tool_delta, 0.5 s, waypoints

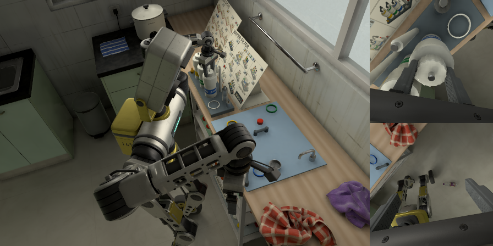R 54 680 368, 0 100 0, -26 0 -96, 110. L 20 965 1247, 0 100 0, -66 0 -75, 46. Base. Camera 1158, -9 74 67, 99 12 0

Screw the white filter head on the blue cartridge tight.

R500499499 L500500500500500626495 B500500500
